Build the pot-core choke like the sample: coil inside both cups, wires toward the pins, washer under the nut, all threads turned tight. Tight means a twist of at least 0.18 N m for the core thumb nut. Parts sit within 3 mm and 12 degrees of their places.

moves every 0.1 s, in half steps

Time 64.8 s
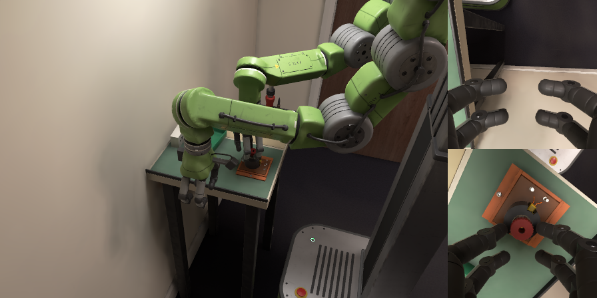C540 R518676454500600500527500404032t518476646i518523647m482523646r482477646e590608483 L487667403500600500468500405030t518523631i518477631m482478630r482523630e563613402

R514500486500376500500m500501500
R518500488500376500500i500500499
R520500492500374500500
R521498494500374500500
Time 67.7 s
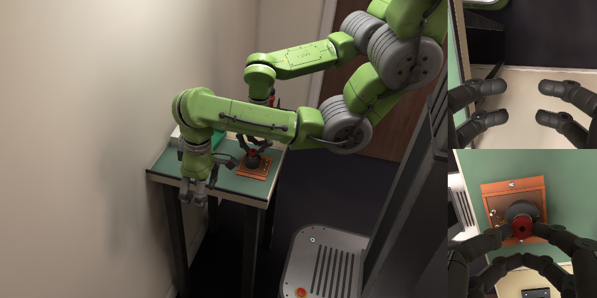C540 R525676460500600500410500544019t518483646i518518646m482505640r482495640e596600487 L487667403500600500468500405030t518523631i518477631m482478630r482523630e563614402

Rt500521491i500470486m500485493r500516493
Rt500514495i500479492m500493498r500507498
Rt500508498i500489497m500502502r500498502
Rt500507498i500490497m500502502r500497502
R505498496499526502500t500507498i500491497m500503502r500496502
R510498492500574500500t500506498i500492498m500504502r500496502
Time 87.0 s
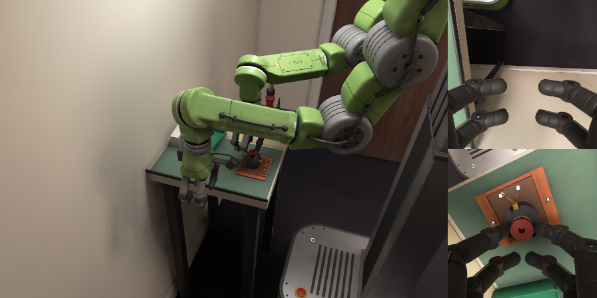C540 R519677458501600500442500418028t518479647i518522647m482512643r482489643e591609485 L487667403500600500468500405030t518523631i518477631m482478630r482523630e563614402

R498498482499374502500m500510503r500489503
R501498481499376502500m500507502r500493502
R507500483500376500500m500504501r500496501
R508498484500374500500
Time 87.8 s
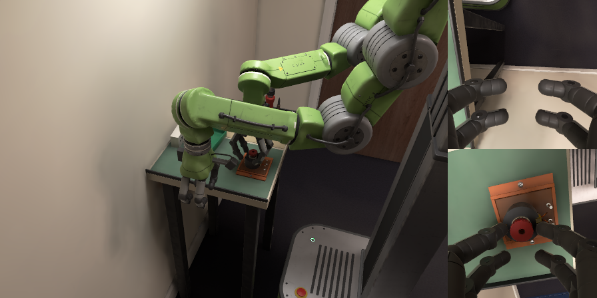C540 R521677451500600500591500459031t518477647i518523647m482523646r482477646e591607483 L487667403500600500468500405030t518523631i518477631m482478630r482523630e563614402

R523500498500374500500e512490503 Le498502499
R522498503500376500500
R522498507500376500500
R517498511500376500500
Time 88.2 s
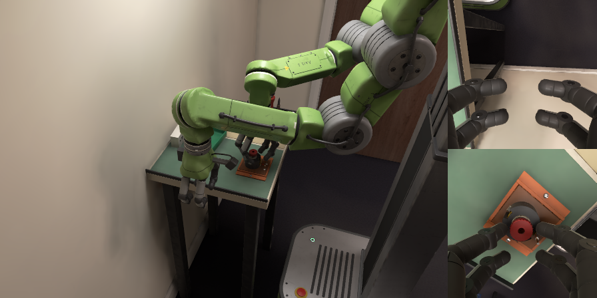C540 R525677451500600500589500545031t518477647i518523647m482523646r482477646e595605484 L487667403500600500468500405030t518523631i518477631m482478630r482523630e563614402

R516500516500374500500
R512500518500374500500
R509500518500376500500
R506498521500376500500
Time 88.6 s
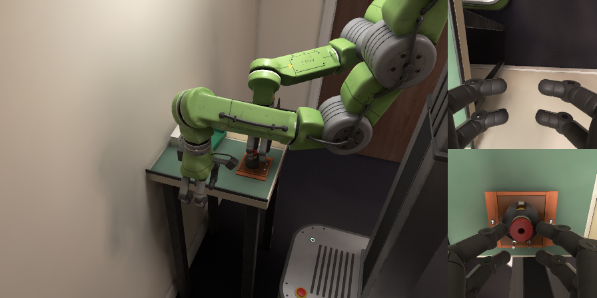C540 R527677454500600500532500595031t518477647i518523647m482523646r482477646e597604486 L487667403500600500468500405030t518523631i518477631m482478630r482523630e563614402

R501498520500374500500
R497500519500374500500
R493500517500376500500
R490498515500376500500
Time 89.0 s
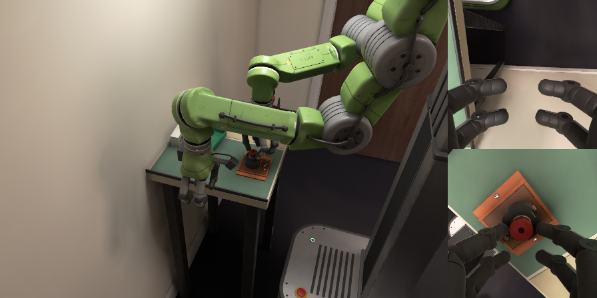C540 R527677458500600500439500579031t518477647i518523647m482523646r482477646e597603487 L487667403500600500468500405030t518523631i518477631m482478630r482523630e563614402

R491498511500402500500
R496500507500448500500
R499498502
hold
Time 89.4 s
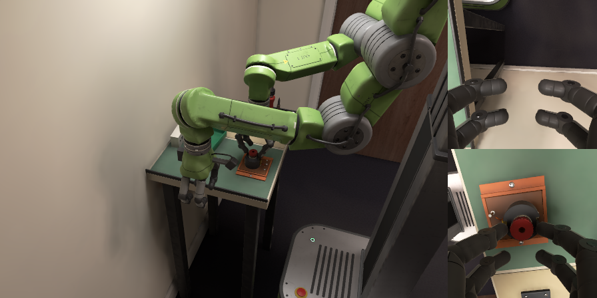C540 R525677460500600500410500544031t518477647i518523647m482523646r482477646e596602487 L487667403500600500468500405030t518523631i518477631m482478630r482523630e563614402

hold
Rt500506499i500495500m500496500r500504500
hold
Rt500505500i500495500m500496500
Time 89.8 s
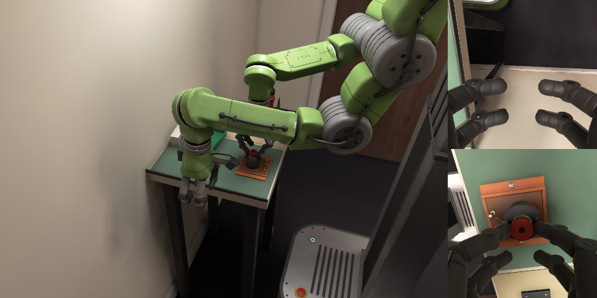C540 R525677460500600500410500544023t518481646i518520647m482520646r482480646e596602487 L487667403500600500468500405030t518523631i518477631m482478630r482523630e563614402

Rt500499500i500496500m500496500r500504500
Rt500505498i500492497m500493498r500507498
Rt500516493i500478490m500479491r500521491
Rt500525488i500467482m500469483r500530483
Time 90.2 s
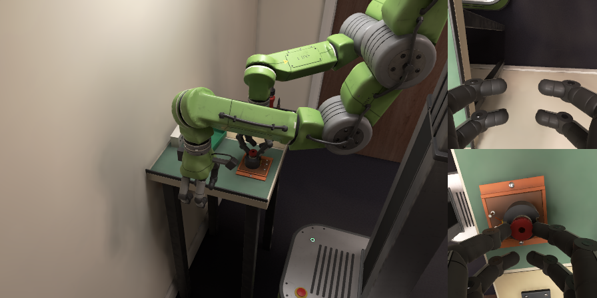C540 R525677460500600500410500544020t518482646i518517646m482512644r482489644e596602487 L487667403500600500468500405030t518523631i518477631m482478630r482523630e563614402

Rt500522490i500469484m500476487r500523487
Rt500521491i500471486m500485493r500515493
Rt500519493i500473488m500488495r500512495
Rt500517493i500475489m500489496r500511496
Rt500516494i500476490m500491496r500509496
R504498498500526500500t500514495i500480492m500494497r500506497
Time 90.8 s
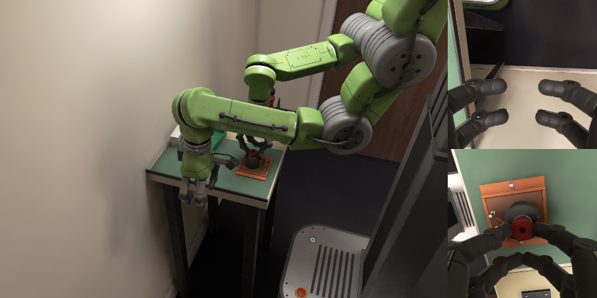C540 R525677460500600500411500546019t518483646i518517646m482506642r482495642e596602487 L487667403500600500468500405030t518523631i518477631m482478630r482523630e563614402

R510498492500574500500t500512496i500483494m500497499r500503499
R515498488499612502500t500510497i500485495m500499500r500501500
R514500486499624502500t500509497i500488496m500501501r500499501
R509500482500626500500t500507497i500490497m500502501r500497501
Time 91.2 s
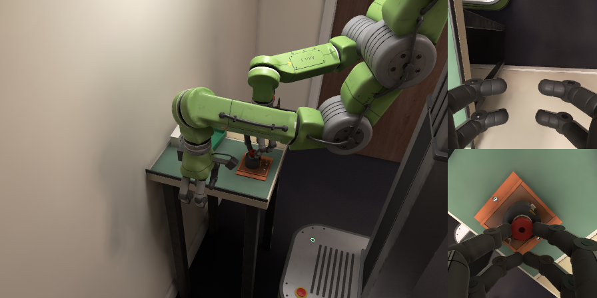C540 R527677457500600500466500594020t518482647i518518646m482507643r482493643e598603487 L487667403500600500468500405030t518523631i518477631m482478630r482523630e563614402

R506500480500626500500t500506498i500492498m500504502r500496502
R501500481500628500500t500504498i500494498m500505501r500495501
R497498483500628500500m500505501r500495501
R493498486500628500500i500494498r500496501
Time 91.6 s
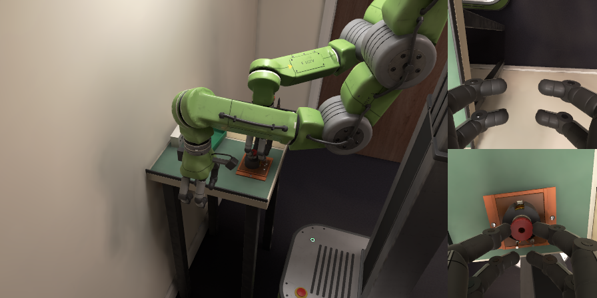C540 R527677453500600500553500585021t518481646i518518647m482512644r482488644e597605485 L487667403500600500468500405030t518523631i518477631m482478630r482523630e563614402

R490500486500626500500t501507498i500491498m500499500r500501500
R486500488500626500500t501511496i500486495m500492497r500508497
R483498493500626500500t500514495i500481492m500487495r500513495
R482498498500628500500t500513495m500491496r500510496
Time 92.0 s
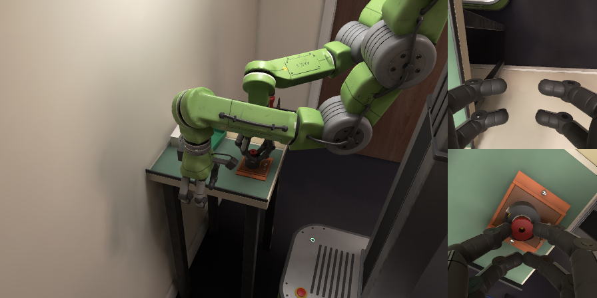C540 R523677451501600500599499512019t518483646i518518647m482506642r482494642e593606484 L487667403500600500468500405030t518523631i518477631m482478630r482523630e563614402

R483498503500628500500t500512496i500483494m500496499r500504499
R484498506500626500500t500510497i500486495m500499500r500501500
R486498510502626501500t500508497i500488496m500501500r500499500
R488498514502626501500t500507498i500490497m500503501r500497501
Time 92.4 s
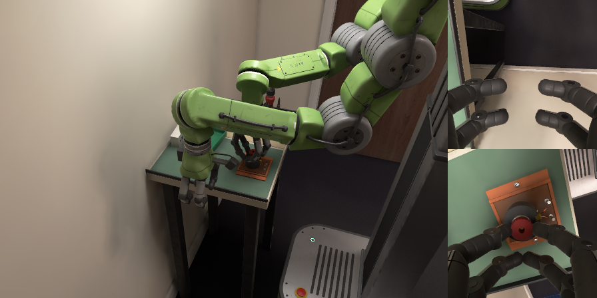C540 R520677452501600500579500439020t518482647i518518647m482507643r482493643e590607483 L487667403500600500468500405030t518523631i518477631m482478630r482523630e563614402

R492498516499628502500t500506498i500493498m500505502r500495502
R495500518499628502500t500505498i500494498m500505502r500495502
R498498521500628500500
R504498519500626500500t501505499
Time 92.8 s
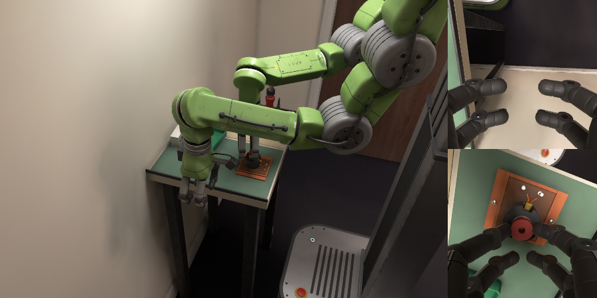C540 R518677456500600500490500400021t518482647i518518647m482512645r482488645e590608484 L487667403500600500468500405030t518523631i518477631m482478630r482523630e563614402

R508498520500626500500t501507498i499492498m500499500r500501500
R512500518500626500500t501508498i499490497m500497499r500503499
R516500516500626500500i499490497m500498499r500502499
R518498512500628500500t500506498i499492497m500500499r500500499
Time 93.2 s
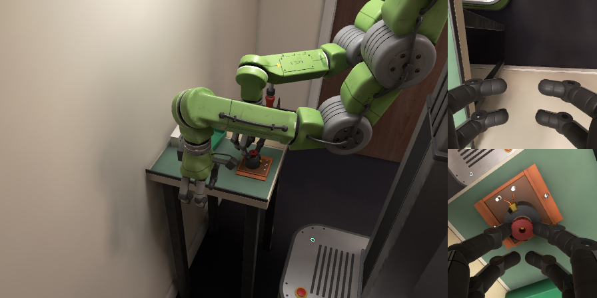C540 R521677459500600500416500445020t519482647i518518647m482510644r482490644e593610486 L487667403500600500468500405030t518523631i518477631m482478630r482523630e563614402

R521498509500628500500t500504498i499494498m500503501r500497501
R517500504500598500500i499495499m500504502r500496502
R511500502500552500500t500504499
Rt500505499i499492498m500499500r500501500
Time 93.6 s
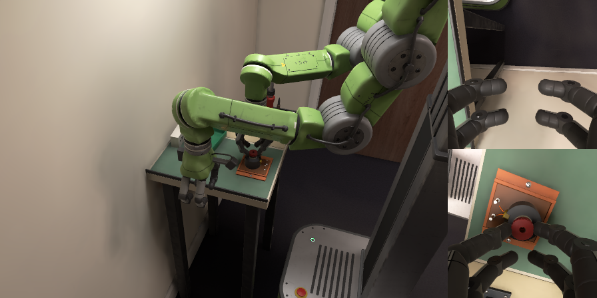C540 R523677460500600500400500499021t518482647i518519647m482514646r482487646e595611487 L487667403500600500468500405030t518523631i518477631m482478630r482523630e563614402

Rt500506498i499490497m500497499r500503499
Ri499491497m500498499r500502499
R500498500500496500500t500503499i500496499m500500499r500500499
R500498500500488500500t500500501i500501500m500502501r500498501
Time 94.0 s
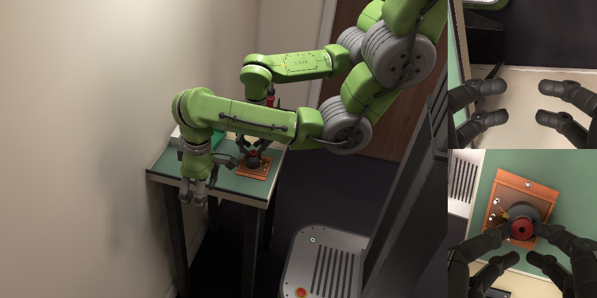C540 R523677460500600500400500497021t518482647i518519647m482512644r482488644e595611487 L487667403500600500468500405030t518523631i518477631m482478630r482523630e563614402

R496498499500460500500t500499500m500503501r500497501
R489500498500418500500t500499500i500502500m500504501r500496501
R484500494500388500500t500498499i500502500m500504500r500496500
R485500490500378500500t500497500i500503500m500504500r500496500
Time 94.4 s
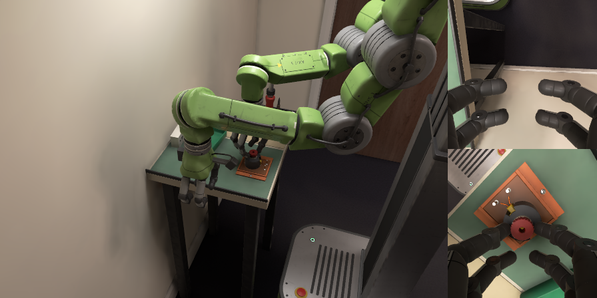C540 R520677459500600500419501441025t518480647i518521647m482516645r482484645e593610486 L487667403500600500468500405030t518523631i518477631m482478630r482523630e563614402

R490498486500376500500t500495500i500504500m500507501r500493501
R492498483499374502500t500497500
R497498483499376502500i500501499m500505501r500495501
R501498484500374500500
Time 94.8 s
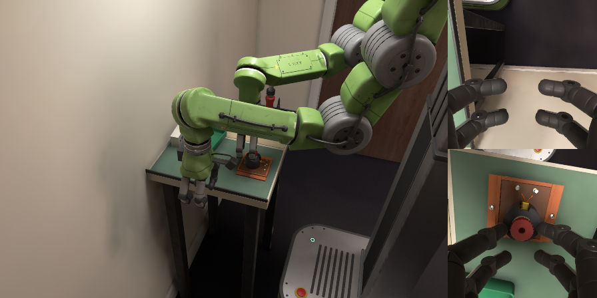C540 R518677456500600500494500400032t518476647i518524647m482522646r482478646e590608484 L487667403500600500468500405030t518523631i518477631m482478630r482523630e563614402

R505498482500374500500m500502500r500498500
R508500481500374500500
R513500484500376500500
R515498488500376500500e506488499 Le498502499
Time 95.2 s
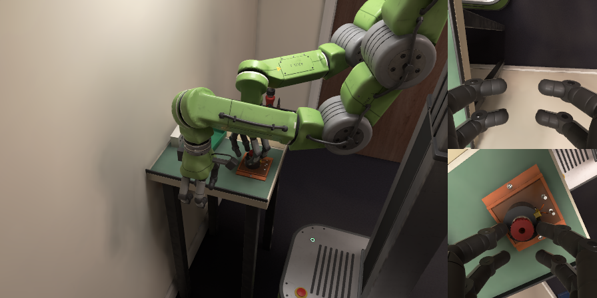C540 R520677452500600500565500424031t518476647i518524647m482523646r482477646e590607483 L487667403500600500468500405030t518523631i518477631m482478630r482523630e563614402

R520498492500376500500
R521498494500374500500
R523500498500374500500
R522500503500376500500
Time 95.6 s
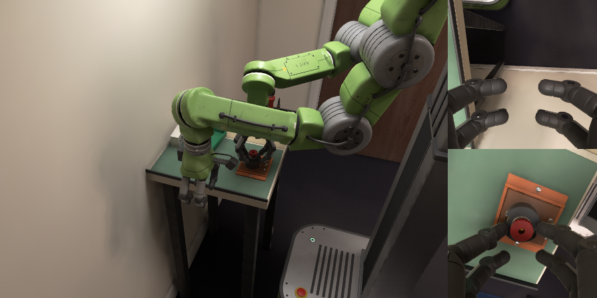C540 R524677451500600500599500513031t518476647i518524647m482524646r482477646e593606483 L487667403500600500468500405030t518523631i518477631m482478630r482523630e563615402

R520498506500376500500
R518498509498374499500
R517500514498374499500
R514500519500376500500
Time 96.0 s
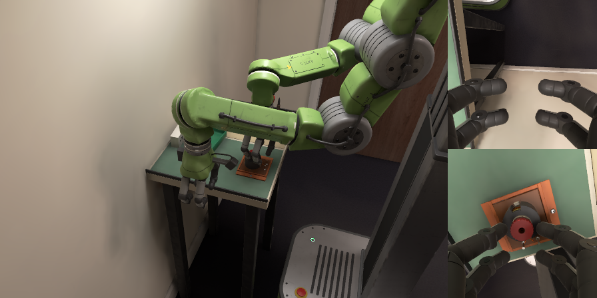C540 R527677453500600500553500585031t518476647i518524647m482524646r482477646e596605485 L487667403500600500468500405030t518523631i518477631m482478630r482523630e563615402

R508498520500376500500
R506498521500374500500
R501500520500374500500
R497500519500376500500
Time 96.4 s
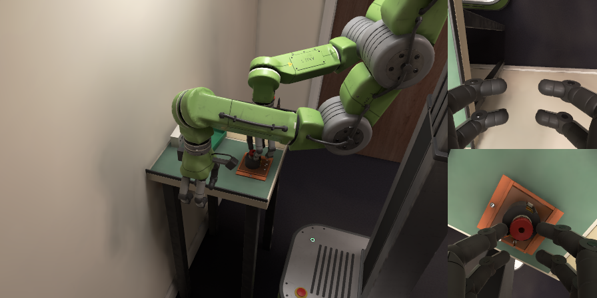C540 R527677457500600500467500594031t518476647i518524647m482524646r482477646e598604486 L487667403500600500468500405030t518523631i518477631m482478630r482523630e563615402

R491498518500376500500
R490498515499376502500
R492500512500402500500e491484499 Le500502500
R496500507500448500500
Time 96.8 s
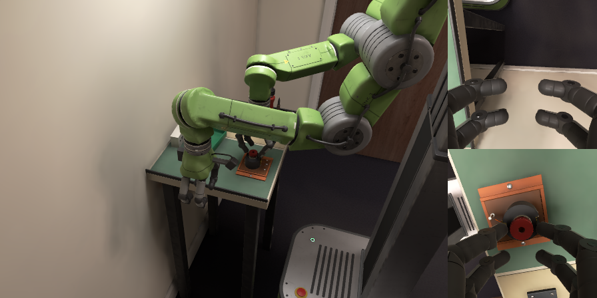C540 R525677460500600500412500547031t518476647i518524647m482524646r482477646e597602487 L487667403500600500468500405030t518523631i518477631m482478630r482523630e563615402

R499498502
hold
hold
R502498501500494500500t500506500i500495500m500495500r500504500
R502498501500488500500
